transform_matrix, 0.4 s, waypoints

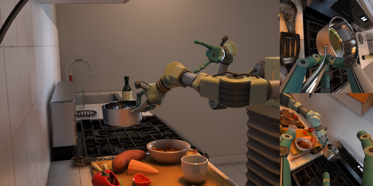R 289 -347 1314, 81 57 -11, 58 -81 9, 142, tips 0 -82 147, 71 41 147, -71 41 147. L 633 -208 1121, 50 -60 -62, 35 -52 78, 0, tips 0 4 144, 3 -7 143, -6 -7 144. Camera 896 1125 1386, -20 -97 -15, -98 20 -3
right matrix: 0.038 0.585 0.810 0.289 0.143 -0.806 0.575 -0.347 0.989 0.094 -0.115 1.314; gripper: 0.142; thumb: 0.000 -0.082 0.147; index: 0.071 0.041 0.147; middle: -0.071 0.041 0.147
left matrix: 0.791 0.351 0.501 0.633 0.609 -0.518 -0.600 -0.208 0.049 0.780 -0.624 1.121; gripper: 0.000; thumb: 0.000 0.004 0.144; index: 0.003 -0.007 0.143; middle: -0.006 -0.007 0.144

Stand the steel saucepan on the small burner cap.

right matrix: 0.036 0.585 0.810 0.289 0.144 -0.805 0.575 -0.347 0.989 0.096 -0.114 1.314
left matrix: 0.770 0.355 0.531 0.649 0.637 -0.488 -0.597 -0.294 0.047 0.797 -0.602 1.057; gripper: 0.033; thumb: 0.000 -0.019 0.127; index: -0.024 0.014 0.115; middle: 0.023 0.012 0.116
